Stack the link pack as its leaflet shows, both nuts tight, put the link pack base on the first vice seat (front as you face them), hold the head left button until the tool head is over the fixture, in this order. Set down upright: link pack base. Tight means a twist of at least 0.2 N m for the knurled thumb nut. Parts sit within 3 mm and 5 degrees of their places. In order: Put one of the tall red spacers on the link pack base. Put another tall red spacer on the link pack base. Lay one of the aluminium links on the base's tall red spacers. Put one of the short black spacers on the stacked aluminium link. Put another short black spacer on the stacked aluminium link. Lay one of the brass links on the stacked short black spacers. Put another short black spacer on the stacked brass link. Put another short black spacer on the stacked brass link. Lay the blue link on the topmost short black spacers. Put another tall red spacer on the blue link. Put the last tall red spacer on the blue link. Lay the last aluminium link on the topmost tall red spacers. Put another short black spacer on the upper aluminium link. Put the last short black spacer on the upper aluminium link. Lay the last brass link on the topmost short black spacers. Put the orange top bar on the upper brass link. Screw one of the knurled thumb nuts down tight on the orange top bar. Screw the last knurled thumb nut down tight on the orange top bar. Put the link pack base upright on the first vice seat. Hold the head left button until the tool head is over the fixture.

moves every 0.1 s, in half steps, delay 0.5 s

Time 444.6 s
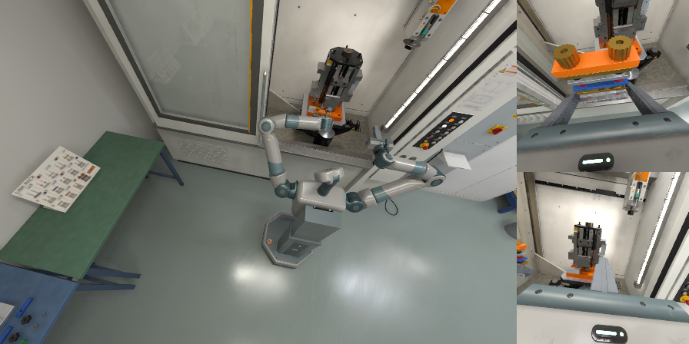C558 R700695462519505598598500481000e768714387 L626726502515564575598500481109e533698458

B525442499
B524445499
B523448499
B522452500
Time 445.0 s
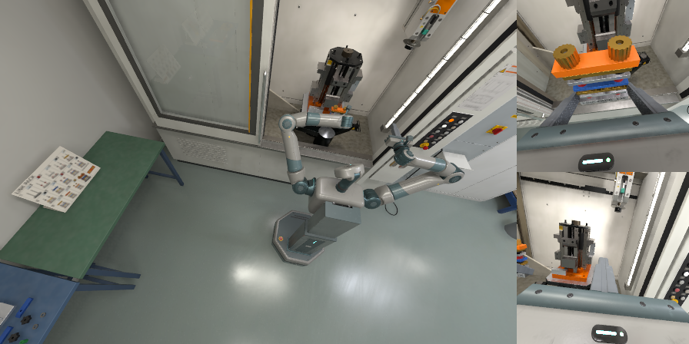C558 R731695469519505598598500481000e798714393 L657726508515564575598500481109e563698465

B520456500
B518459499
B516463499
B515467500
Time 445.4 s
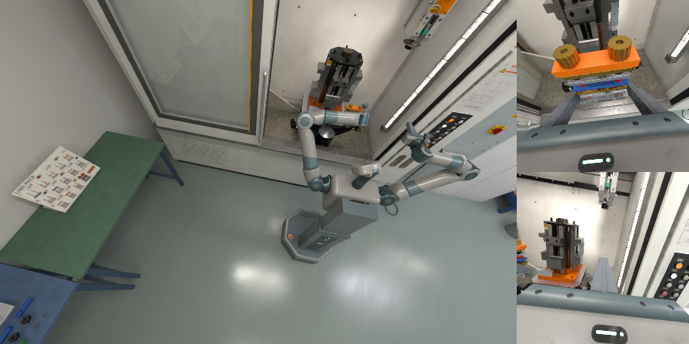C558 R757695474519505598598500481000e824714398 L683726514515564575598500480109e590698471

B513472500
B510477499
B508482499
B506486500
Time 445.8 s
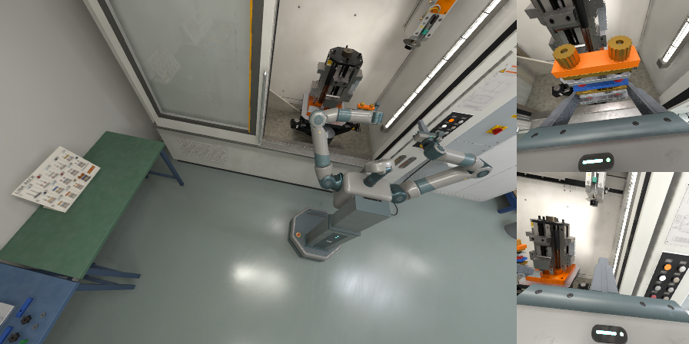C558 R776695479520505598598500480000e843714402 L703726519515564575598500480109e609698476

B504491500
B502496500
hold
hold
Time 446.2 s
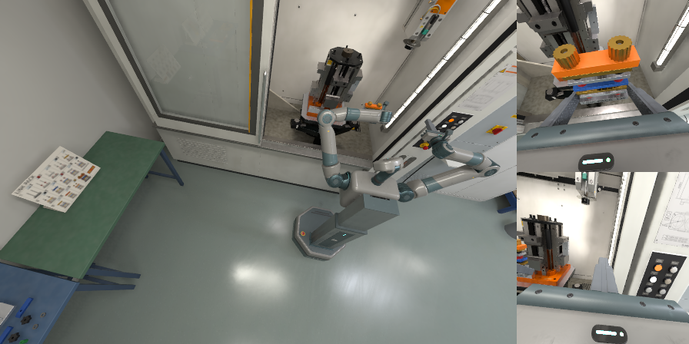C558 R788695481520505598598500480000e854714405 L715726521515564575598500480109e620698478

hold
hold
hold
hold
